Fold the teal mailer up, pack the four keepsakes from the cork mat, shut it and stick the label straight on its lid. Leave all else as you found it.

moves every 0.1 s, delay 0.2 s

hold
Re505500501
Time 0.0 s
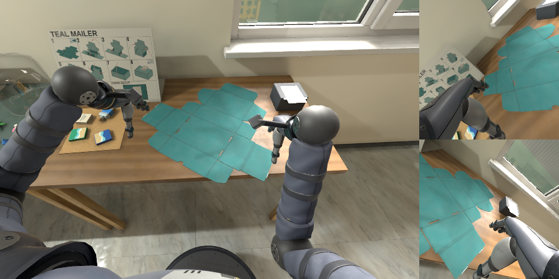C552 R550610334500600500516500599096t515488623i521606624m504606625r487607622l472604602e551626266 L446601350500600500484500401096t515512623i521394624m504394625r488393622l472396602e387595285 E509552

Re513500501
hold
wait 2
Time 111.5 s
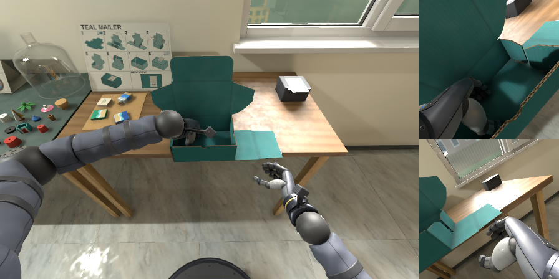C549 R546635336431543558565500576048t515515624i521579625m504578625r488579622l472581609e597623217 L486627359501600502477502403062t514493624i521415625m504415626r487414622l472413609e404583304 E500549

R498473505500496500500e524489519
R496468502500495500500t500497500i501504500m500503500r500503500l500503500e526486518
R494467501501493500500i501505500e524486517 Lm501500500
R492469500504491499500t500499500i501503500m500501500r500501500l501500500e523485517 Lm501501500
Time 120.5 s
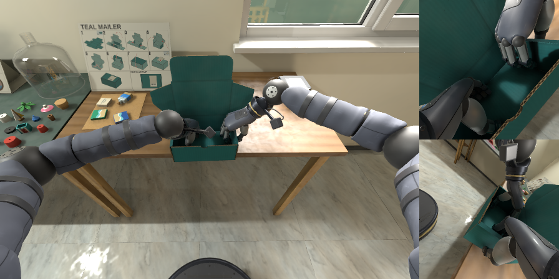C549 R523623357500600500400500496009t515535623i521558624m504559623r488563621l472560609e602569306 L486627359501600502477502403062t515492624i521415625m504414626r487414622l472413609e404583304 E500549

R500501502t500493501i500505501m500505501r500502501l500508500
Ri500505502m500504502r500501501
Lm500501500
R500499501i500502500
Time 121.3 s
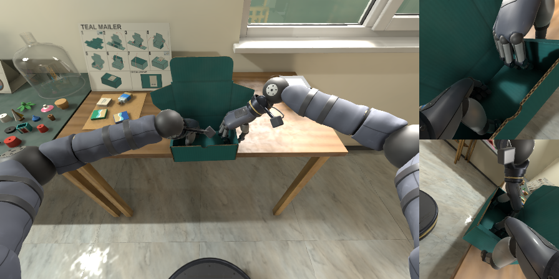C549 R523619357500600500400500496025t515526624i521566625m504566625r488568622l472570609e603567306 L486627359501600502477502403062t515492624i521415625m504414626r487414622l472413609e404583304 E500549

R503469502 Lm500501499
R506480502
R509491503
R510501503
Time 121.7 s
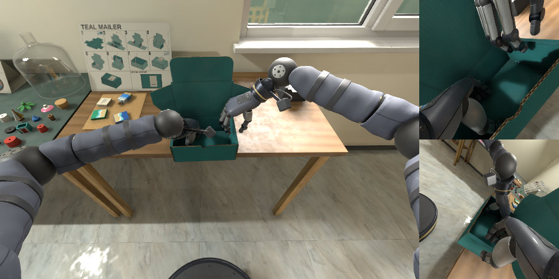C549 R524605357500600500400500496026t515526625i521567625m504567625r488568622l472570609e604561306 L486627359501600502477502403062t515492624i521415625m504415625r487414622l472413609e404583304 E500549

R508507503
R505511503
R502513503
R500514502 Lm500500501
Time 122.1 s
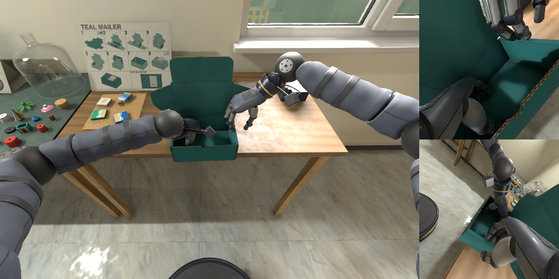C549 R527606357500600500400500496026t515526625i521567625m504567625r488568622l472570609e606562305 L486627359501600502477502403062t515492624i521415625m504415625r487414622l472413609e404583304 E500549

R501516501m500501501
Rm500502502
Ri501503501m500503503
Rm500504503 Lt502498501
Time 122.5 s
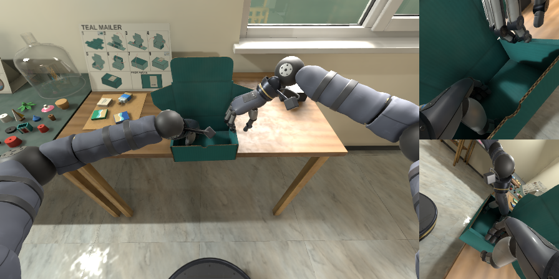C549 R527607358498600501400498496024t515526625i521565625m504565623r488568622l472570609e606563306 L486627359501600502477502403060t515490624i521415625m504415626r487414622l472413609e405583304 E500549

Ri501504501
Rm500505504 L500508501t500492500i500508500m500508500r500508500l500508500
Ri500505502 L500498500t500489500i500512500m500512500r500512500l500513500
R502514501m500506504 L500484500502501500500i500512500m500512500r500512500l500512500
Rm499506504 L500468501502503500500t500490500i500511500m500511500r500512500
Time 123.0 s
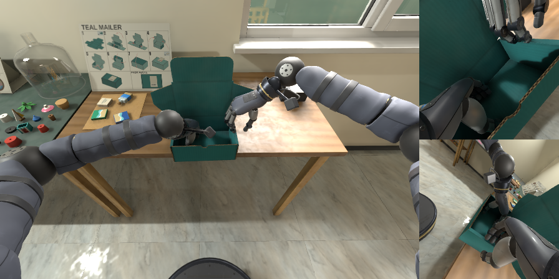C549 R527607358498600501400498496024t515526625i521565625m504565624r488568622l472570609e606563305 L486627358501600502477502403054t515489625i521419625m504419626r487418622l473418609e404583304 E500549

Ri500506501m499507504 L499463499501508500500t500497500i500505500m500506500r500505500l500505500
Rm499507504 L497468499500515500500t500497500i500504500m500504500r500505500l500504500
Ri501506501 L495475500499522501500i500501500r500502500
Ri501506501m499507505 L493481500499527501500t500493498i500504499m500503499e482482493
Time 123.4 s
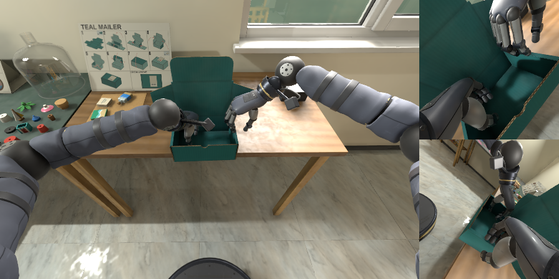C549 R527607358498600501400498496025t515526625i521566625m504566624r488568622l472570609e606563305 L486614357501600504469504405031t515478625i521431625m504431626r487430622l472428609e401576304 E500549

Ri500499500m499509506 L492485500499529500500t500497500i500501500m500501500e483484492
R503513501i499497499m499510506 L492487500499530500500t500498500
R503510501i499496499m499511506 L491490500499530500500m500499500
R503505501m499512506 L488494500499530500500
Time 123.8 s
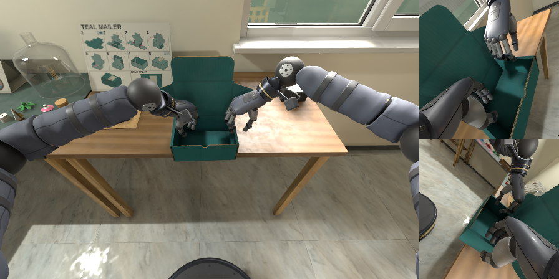C549 R527607358498600501400498496026t515526625i521571626m504564624r488568622l472570609e606563305 L483605356501600502434502425025t515473624i521433625m504433625r487432622l472430609e395570302 E500549

R501500501i500499500 L485498500499530501500
R496496500m499511504e497493503 L483501499499530501500
R492496499 L483504498499529501500
R489498499m501496498 L485507498499525500500
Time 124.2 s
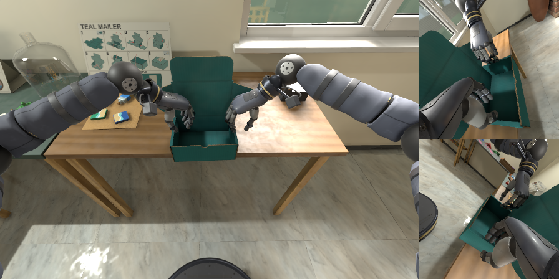C549 R527606357499600500400499496029t515526625i521568625m503572629r488568622l472570609e605562305 L477603355500600501408501461026t515474624i521433625m504433625r487432622l472430609e392569299 E500549

R490506498m501492496 L490512498500519500500
R494515499m501492496 L494517499500511501500
R498520499t500506500i500495500m500490498r500495500l500495500 L497521500500505501500t500495500i500505500m500505500r500506500l500505500
R500521500m500494499 L499522500
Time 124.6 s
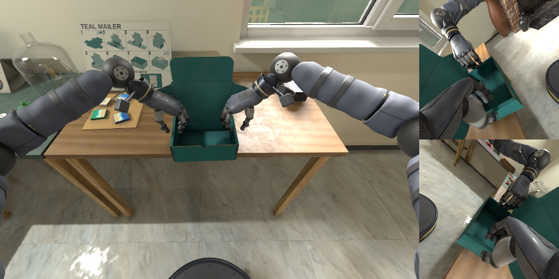C549 R523607357500600500400500496028t515526625i521568625m504570627r488568622l472570609e603563306 L471606354500600500400501493026t515474624i521433625m504433625r487432622l472430609e394572299 E500549

R500518500i500495500m500495500r500495500l500495500 L500519500t500495500i500505500m500505500r500506500l500505500
R500512500t500505500i500495500m500495500r500495500l500495500 L500513499t500495500i500506500m500505500r500506500l500505500
R500507499t500505500i500495500m500495500r500495500l500495500 L500507499t500496500i500505500m500505500r500506500l500505500
Rt500505500i500494500m500495500r500495500l500495500 Lt500495500i500506500m500505500r500506500l500505500
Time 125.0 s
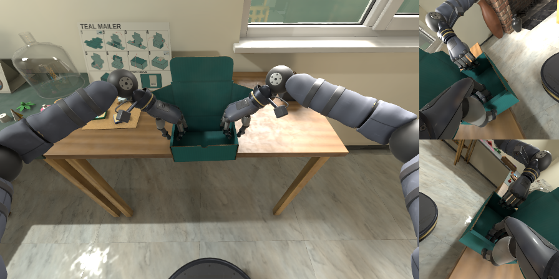C549 R523615356500600500400500496014t515532625i521562626m504562625r488562622l472564609e603566306 L471615354500600500400500496014t515468625i521439626m504439625r487440622l472436609e394575299 E500549

R500500500t500501500i500494500m500495500r500494500l500494500 L500500500t500495500i500506500m500505500r500506500l500505500
Ri500494500m500495500r500494500l500494500 L500499500t499500500i500506500m500505500r500501499l500505500
R500497500t501512496i500494497m500497498r500498499l501495500 L500497500t500494498i500504498m500502499r501503499l500507500
R501494500t503526490i499489495m500496497r500496498 L500495500t502481493i499509496m500504497r501505498
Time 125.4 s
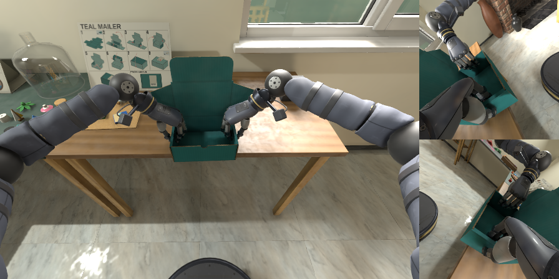C549 R523616356500600500400500496008t515534625i521556626m504556626r488556623l472557609e603567306 L471616354500600500400500496007t515466625i521444627m504444626r487444623l472442609e394575299 E500549

R501490500t505536482i499485492m501493495r500495498l501498499 L500490500t504469487i499515493m500507496r501504498
R500484500t504534484i499484493r500495498l501497499e501490501 L500484500t504465483i499517492m501508496r501505498l502503499
R500483500i499483493m500492496r501494497e500489502 L500483500i499517492m501508496l502504499
R500489500 L500488500
